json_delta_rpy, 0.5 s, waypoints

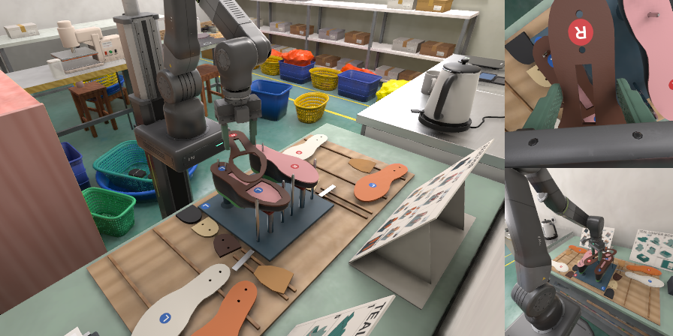R 444 -82 231, 0 -1 -100, 45 89 -1, 61. Base. Camera 997 -575 650, -59 58 -56, 71 70 -3

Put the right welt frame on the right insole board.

{"arm": {"position": {"x": 25.7, "y": 114.7, "z": -24.9}, "rotation": {"roll": 0.4, "pitch": -0.3, "yaw": 25.8}, "grip": 0.55}, "base": {"forward": -0.1, "left": 0.1, "turn_left": 0.0}}
